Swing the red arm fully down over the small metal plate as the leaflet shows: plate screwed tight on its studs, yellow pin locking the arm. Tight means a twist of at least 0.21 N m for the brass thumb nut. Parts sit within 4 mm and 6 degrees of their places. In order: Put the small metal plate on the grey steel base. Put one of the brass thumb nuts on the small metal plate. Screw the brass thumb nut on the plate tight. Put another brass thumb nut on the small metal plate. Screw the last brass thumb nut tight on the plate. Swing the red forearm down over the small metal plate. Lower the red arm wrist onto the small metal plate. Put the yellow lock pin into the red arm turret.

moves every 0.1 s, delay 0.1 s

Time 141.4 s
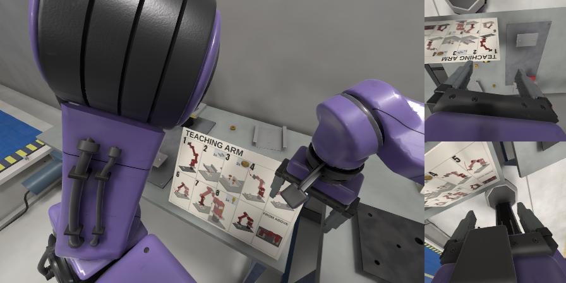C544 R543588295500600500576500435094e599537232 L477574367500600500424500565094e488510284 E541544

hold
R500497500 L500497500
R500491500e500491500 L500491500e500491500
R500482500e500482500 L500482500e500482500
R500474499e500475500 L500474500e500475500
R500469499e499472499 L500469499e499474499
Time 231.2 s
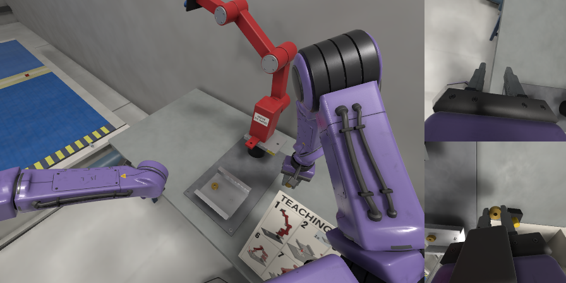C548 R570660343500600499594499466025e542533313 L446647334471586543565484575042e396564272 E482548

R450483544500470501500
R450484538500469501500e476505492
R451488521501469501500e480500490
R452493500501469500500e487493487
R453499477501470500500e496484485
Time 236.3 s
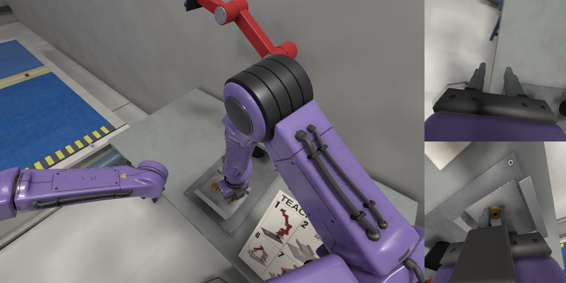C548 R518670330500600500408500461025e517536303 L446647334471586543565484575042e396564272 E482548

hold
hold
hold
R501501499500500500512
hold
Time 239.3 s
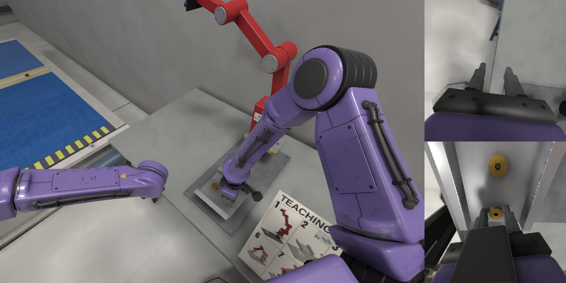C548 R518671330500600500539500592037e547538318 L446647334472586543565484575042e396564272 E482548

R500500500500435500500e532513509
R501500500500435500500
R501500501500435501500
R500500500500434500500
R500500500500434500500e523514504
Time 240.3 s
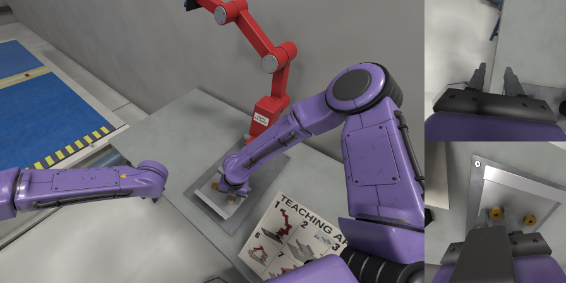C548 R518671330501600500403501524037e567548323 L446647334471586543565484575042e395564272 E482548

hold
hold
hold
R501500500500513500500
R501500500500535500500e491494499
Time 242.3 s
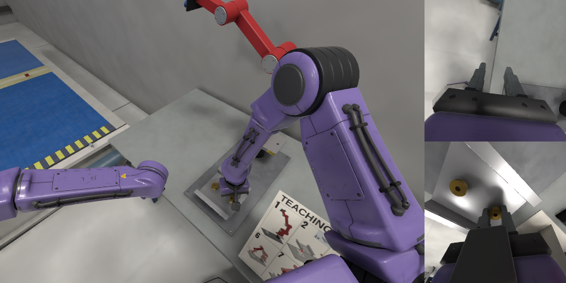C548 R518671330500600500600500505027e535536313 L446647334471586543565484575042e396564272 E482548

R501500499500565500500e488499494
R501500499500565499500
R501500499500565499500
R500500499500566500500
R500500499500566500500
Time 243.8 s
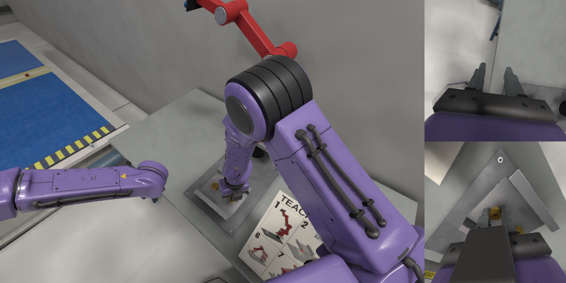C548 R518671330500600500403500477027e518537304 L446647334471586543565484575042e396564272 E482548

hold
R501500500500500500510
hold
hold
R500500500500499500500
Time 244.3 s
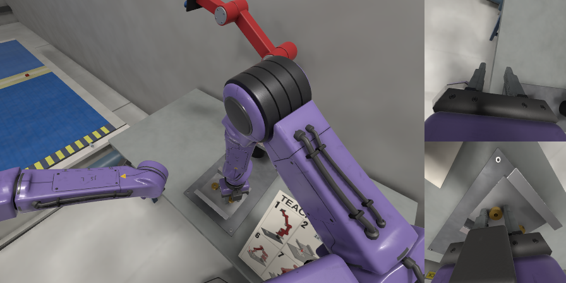C548 R518671330500600500402500480037e518537304 L446647334471586543565484575042e396564272 E482548

R499500500500495500500
R499500500500476500500
R500499499500455500500
R500499500500441500500
R500500500500436500500
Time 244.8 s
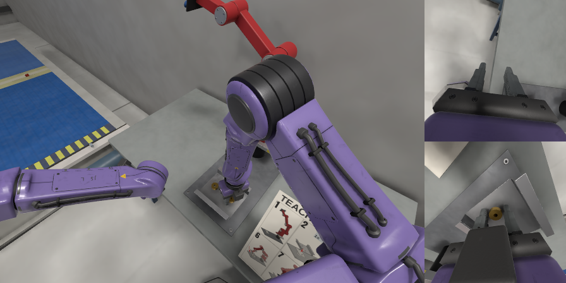C548 R518671330500600500411500455037e519537305 L446647334472586543565484575042e396564272 E482548

R500500500500435500500
R500500500500434500500
R500499500500434500500
R500500500500435500500
R500500500500435500500
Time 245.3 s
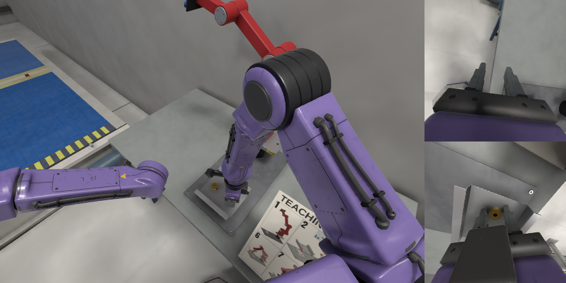C548 R518671330500600500493500400037e525536308 L446647334472586543565484575042e396564272 E482548

R500500500499435500500
R500500500499435500500
R500500500500435500500
R500500499500435500500e517502508
R500500499500435500500
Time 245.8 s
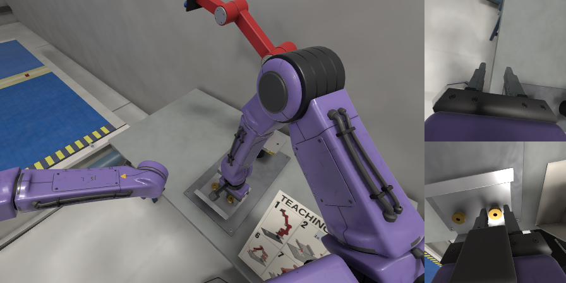C548 R518671330500600500583500444037e531536311 L446647334472586543565484575042e396564272 E482548

R501499500500435500500
R501499500500435500500
R500500500500435500500
R500500500500435500500
R500500500500435500500
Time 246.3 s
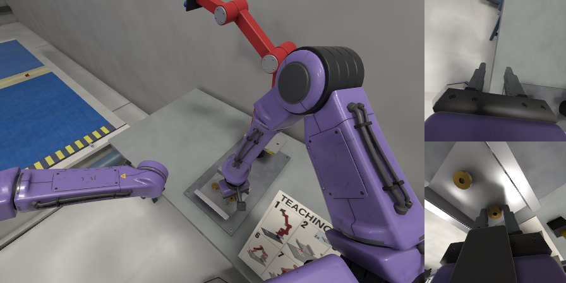C548 R518671330500600500590500543037e539536315 L446647334472586543565484575042e395564272 E482548

R500500500500435500500
R500500500500435500500
R500500500500435500500e533512510
R500499500500435500500
R500500500500435500500
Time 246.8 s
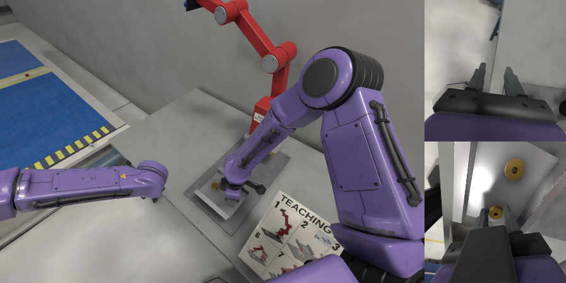C548 R518671330500600500509500600037e551539319 L446647334472586543565484575042e396564272 E482548

R500500500500435500500e529515507
R500500500500435500500
R500500500500435500500
R500500500500438500500e520513503
R500500500500457500500
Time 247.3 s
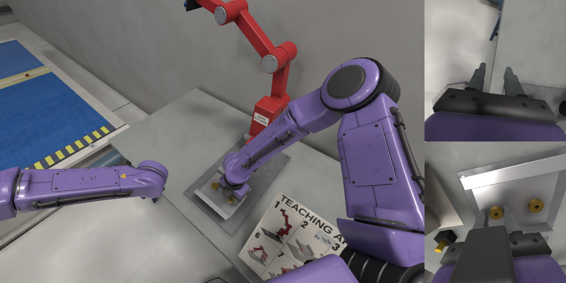C548 R518671330500600500419500558037e564546322 L446647334472586543565484575042e395564272 E482548

hold
hold
R500499500500500500463
hold
R501500500500500500500
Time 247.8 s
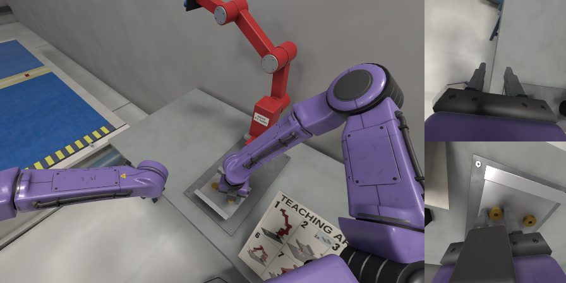C548 R518671330500600500403500524027e567548323 L446647334471586543565484575042e396564272 E482548

hold
R501500500500504500500
R501500499500523500500
R501500499500545500500e487491498
R501500499500560500500
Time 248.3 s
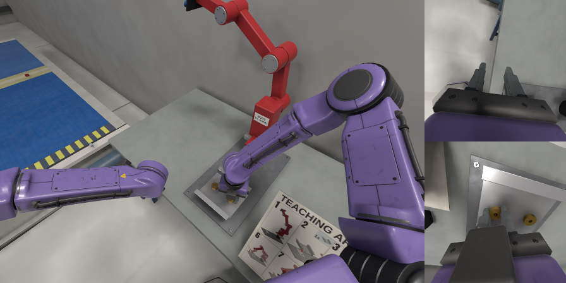C548 R518671330500600500405500532025e567548323 L446647334471586543565484575042e396564272 E482548

R501500499500566500500e478487496
R501500499500567500500
R501500499500567499500
R501500499500566499500e471486493
R501500499500566499500
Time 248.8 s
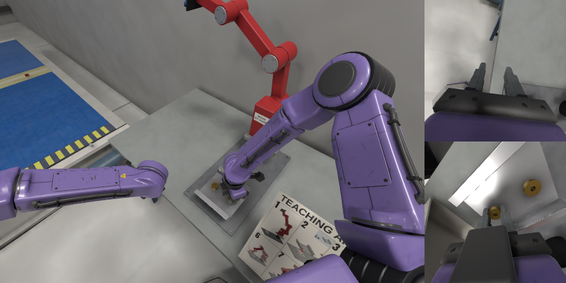C548 R518671330500600500475500597025e557542320 L446647334471586543565484575042e396564272 E482548

R501500499500566499500
R501500499500566499500
R501500499500566499500
R501500499500566499500
R501500499500566500500
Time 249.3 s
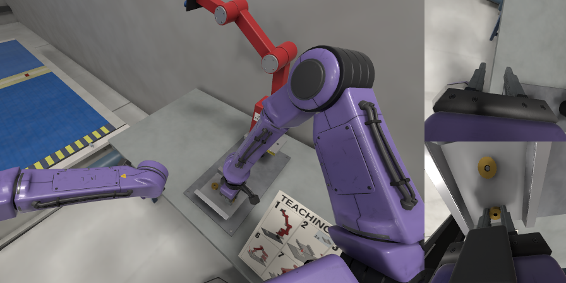C548 R518671330500600500571500571025e543537316 L446647334471586543565484575042e396564272 E482548

R501500499500566500500
R501500499500566499500
R501500499500566499500
R501500499500565500500e488499494
R501500499500565500500
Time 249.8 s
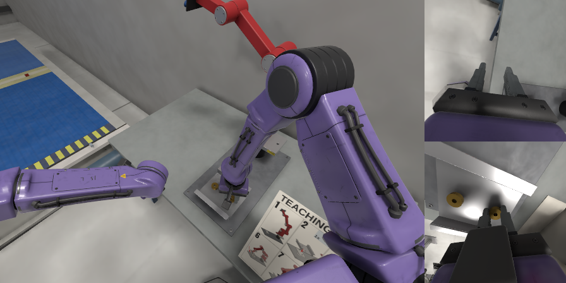C548 R518671330500600500596500474025e533535312 L446647334471586543565484575042e396564272 E482548

R501500499500565500500
R501500499500565500500
R500500499500565500500
R500500499500565500500
R500500499500566500500
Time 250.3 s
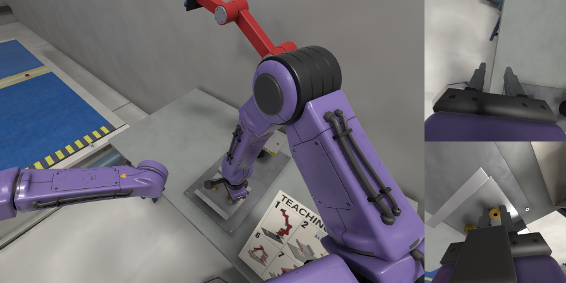C548 R518671330500600500527500404025e528535309 L446647334471586543565484575042e396564272 E482548

R500500499500566500500
R500500499500565500500e488501493
R500500499500565500500
R501500499500565500500
R501500499500561500500
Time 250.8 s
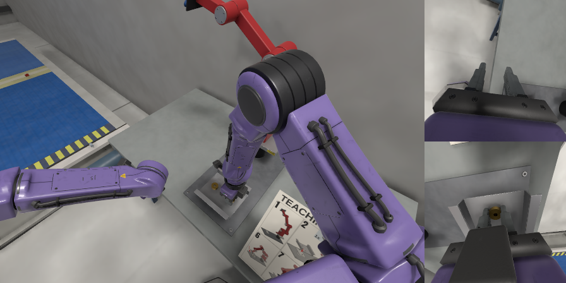C548 R518671330500600500430500429025e522536306 L446647334471586543565484575042e396564272 E482548

R501500499500542500500
R501500499500520500500
hold
hold
hold
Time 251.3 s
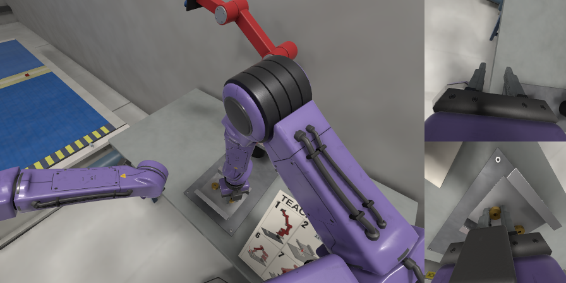C548 R518671330500600500402500479025e517537303 L446647334472586543565484575042e396564272 E482548

R501500500500499500512
hold
R500500500
hold
R499500500500487500500
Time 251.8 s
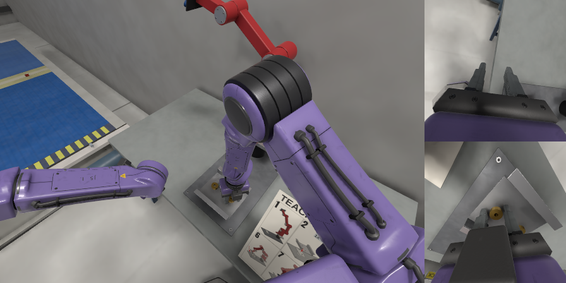C548 R518671330500600500402500479037e517537303 L446647334471586543565484575042e395564272 E482548

R500500500500465500500
R500500500500446500500
R500500500500437500500
R500499500500435500500
R500499500500435500500
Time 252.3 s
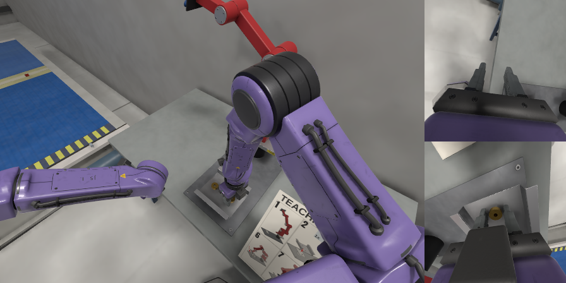C548 R518671330500600500429500430037e521536305 L446647334471586543565484575042e395564272 E482548

R500500500500435500500
R500500500500435500500
R500500500500435500500
R500500500500435500500e516499509
R500500499499435500500
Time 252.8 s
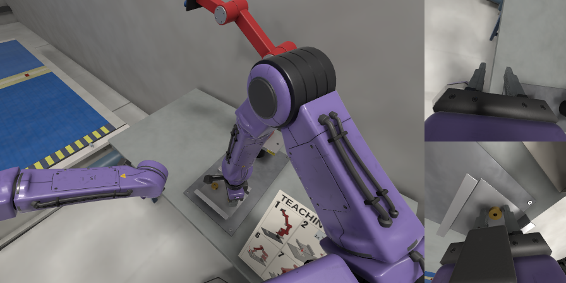C548 R518671330500600500524500403037e527535309 L446647334472586543565484575042e396564272 E482548

R500500500499435500500
R500500500500435500500
R500500500500435500500
R500500500500435500500
R500500500500435500500
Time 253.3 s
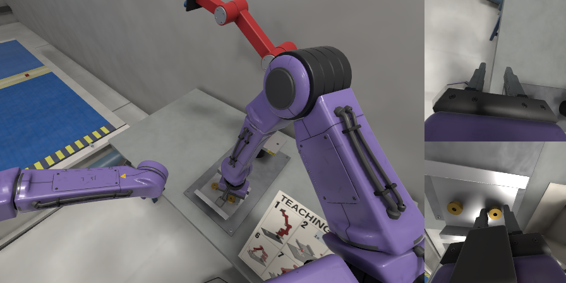C548 R518671330500600500596500472037e533536312 L446647334471586543565484575042e396564272 E482548

R501500500500435500500
R501500500500435500500e523504509
R500500500500435500500
R500500500500435500500
R500500500500435500500
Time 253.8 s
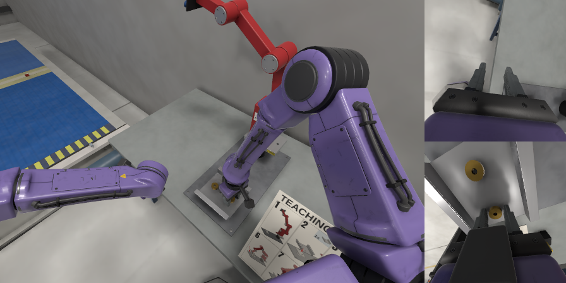C548 R518671330500600500573500569037e543537316 L446647334472586543565484575042e396564272 E482548

R500500500500435500500e532511510
R500499500500435500500
R500500500500435500500
R500500500500435500500
R500500500500435500500e527515506
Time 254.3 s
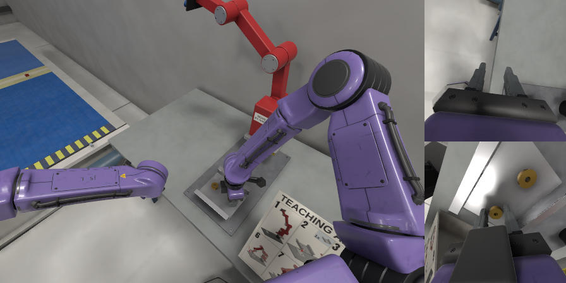C548 R518671330500600500478500597037e556542321 L446647334472586543565484575042e395564272 E482548

R500500500500434500500
R500500500500434500500
R500500500500447500500e517511502
R500500500500469500500
hold
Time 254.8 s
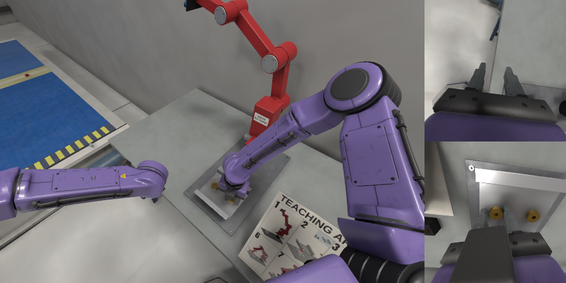C548 R518671330500600500406500534037e566548323 L446647334471586543565484575042e395564272 E482548

hold
R500499500500501500463
hold
hold
R501500500500500500500
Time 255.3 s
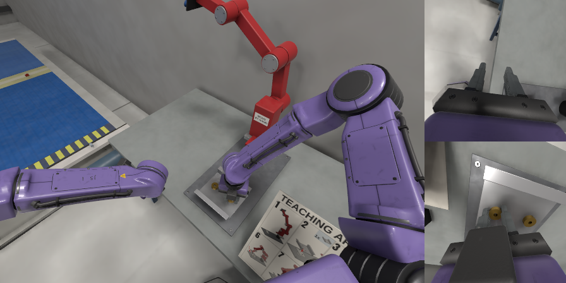C548 R518671330500600500403500524027e568549323 L446647334472586543565484575042e396564272 E482548

R501500500500512500500
R501500500500535500500
R501500500500554500500e485489498
R501500500500564500500
R501500499500566500500e478487496
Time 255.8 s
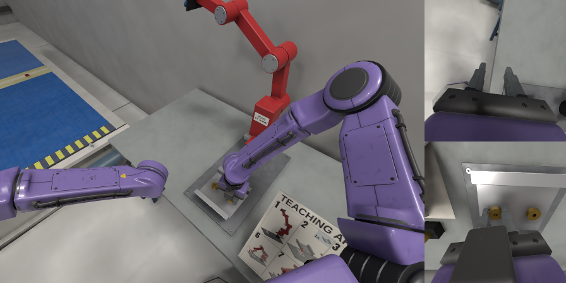C548 R518671330500600500417500556027e565547322 L446647334471586543565484575042e396564272 E482548

R501500499500566499500
R501500499500566499500e471485493
R501500499500566499500
R501500499500566499500e470488491
R501500499500566499500
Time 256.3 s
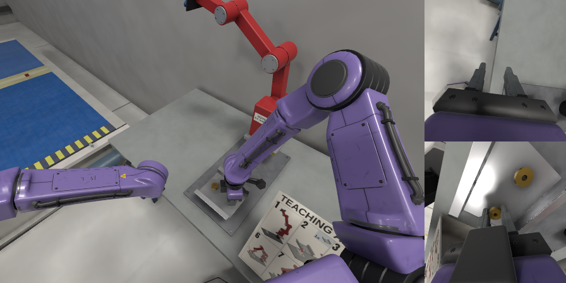C548 R518671330500600500506500600027e553540320 L446647334471586543565484575042e396564272 E482548

R501500499500566499500
R501500499500566499500
R501500499500566499500
R501500499500565500500
R501500499500565500500
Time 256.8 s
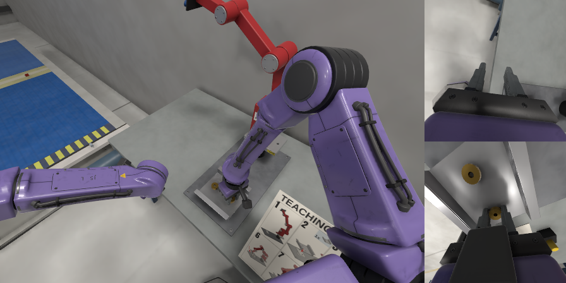C548 R518671330500600500589500545027e540536315 L446647334471586543565484575042e396564272 E482548

R501500499500565499500
R501500499500566499500
R501500499500566499500e486499494
R501500499500565499500
R500500499500565499500
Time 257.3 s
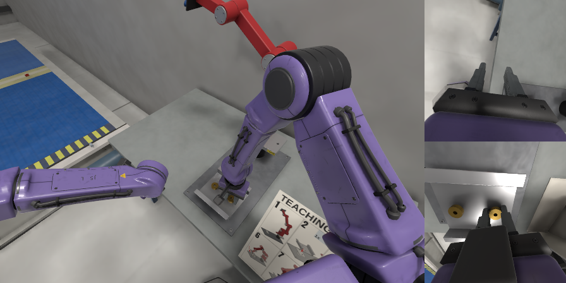C548 R518671330500600500584500445027e532536312 L446647334471586543565484575042e396564272 E482548

R500500499500565499500
R500500499500565500500
R500500499500565500500
R500500499500565500500
R500500499500565499500
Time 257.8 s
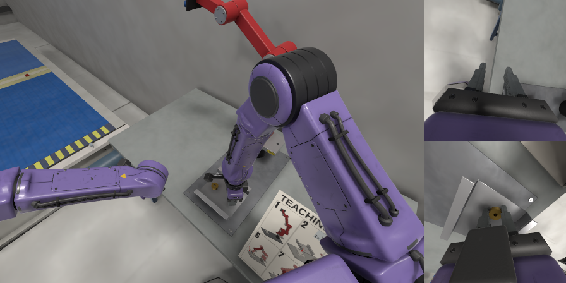C548 R518671330500600500495500400027e526536309 L446647334471586543565484575042e396564272 E482548

R500500499500565499500
R500500499500565500500e486502492
R500500499500565500500
R500500500500553500500
R501500500500531500500
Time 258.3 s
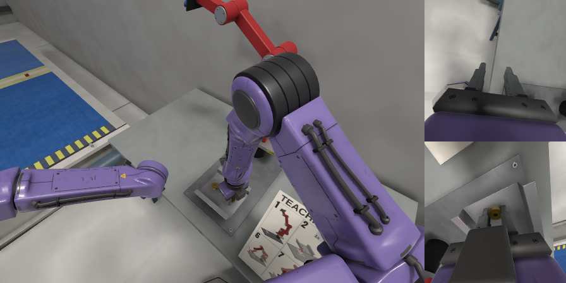C548 R518671330500600500411500453027e520536305 L446647334471586543565484575042e396564272 E482548

hold
hold
hold
R501500500500500500510
hold
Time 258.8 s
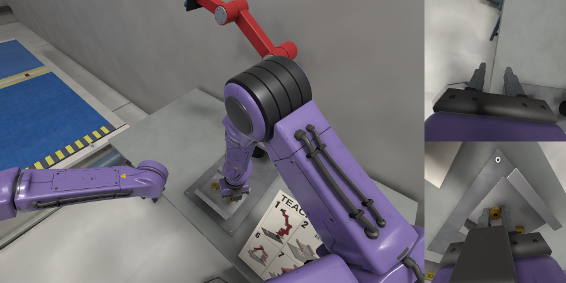C548 R518672330500600500402500479027e518537304 L446647334472586543565484575042e396564272 E482548

hold
hold
R499500500500496500500
R499500500500478500500
R500500500500457500500
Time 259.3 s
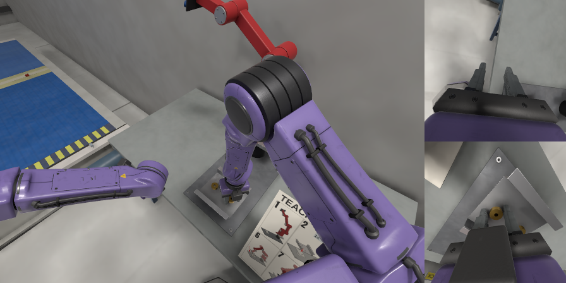C548 R518672330500600500402500478037e518537304 L446647334471586543565484575042e396564272 E482548

R500500500500443500500
R500500500500438500500
R500499500500438500500
R500499500500438500500e516498509
R500500500500438500500
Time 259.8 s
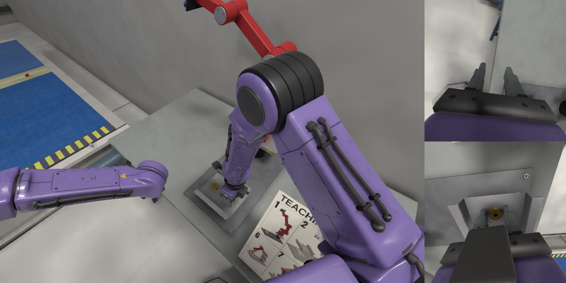C548 R518672330500600500450500414037e522536307 L446647334471586543565484575042e395564272 E482548

R500500500500438500500
R500500500500438500500
R500500499500438500500
R500500499500438500500
R500500499499438500500
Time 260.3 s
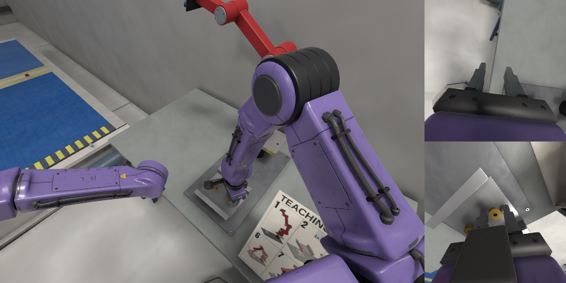C548 R518672330500600500545500411037e528536310 L446647334471586543565484575042e395564272 E482548

R500500500499438500500
R501500500500438500500
R500500501500439500500
R500500500500439500500e519502508
R500500500500438500500
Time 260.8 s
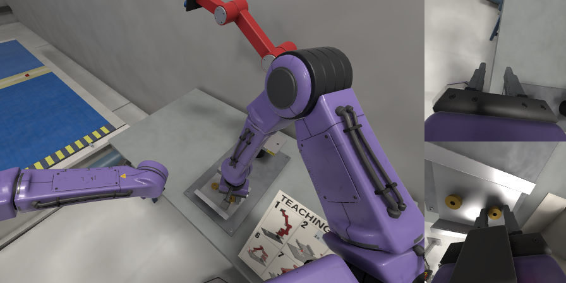C548 R518672330500600500599500489037e534536313 L446647334471586543565484575042e395564272 E482548

R500500500500438500500
R500500500500438500500
R500500500500438500500
R500500500500438500500
R500500500500438500500e531510510
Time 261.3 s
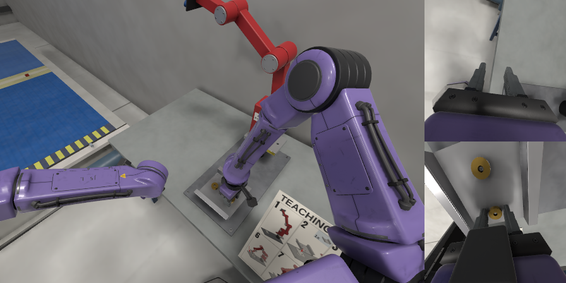C548 R518671330500600500564500577037e544538317 L446647334472586543565484575042e395564272 E482548

R500499500500439500500
R501500500500439500500
R501500500500438500500
R500500500500441500500e526514506
R499500500500460500500
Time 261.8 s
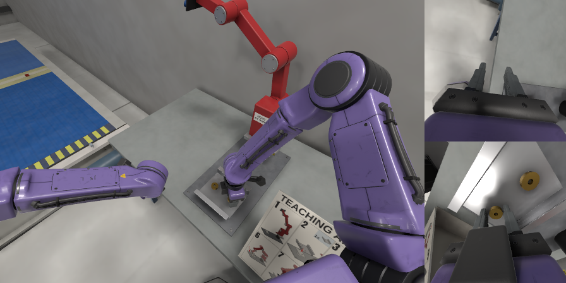C548 R518671330500600500471500596037e557543321 L446647334472586543565484575042e395564272 E482548

R500500500500481500500
hold
R500500500500500500463
hold
hold
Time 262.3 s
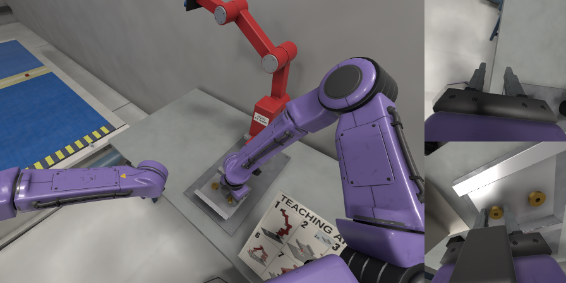C548 R518671330500600500439500580037e562545322 L446647334471586543565484575042e396564272 E482548

hold
R500500499500504500500
R500500499500522500500
R500500499500542500500e484491497
R500500499500557500500
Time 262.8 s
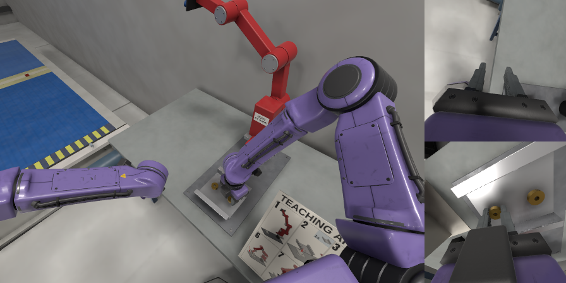C548 R518671330500600500447500585025e561545322 L446647334471586543565484575042e395564272 E482548

R500500499500562500500
R500500499500563500500
R500500499500562500500e472489491
R500500499500562500500
R500500499500562500500
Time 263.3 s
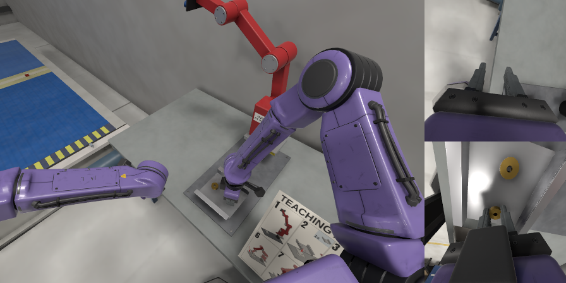C548 R518672330500600500537500593025e549539319 L446647334471586543565484575042e396564272 E482548

R500500499500562499500
R500499499500562499500
R500499499500562500500
R501499500500562500500
R501499500500562500500
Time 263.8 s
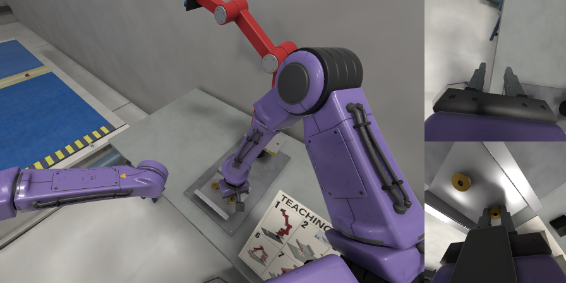C548 R518671330500600500598500520025e537536314 L446647334471586543565484575042e396564272 E482548

R501499500500562500500
R501499500500562500500
R501499500500562500500
R501499500500562500500e490499495
R501499499500562500500
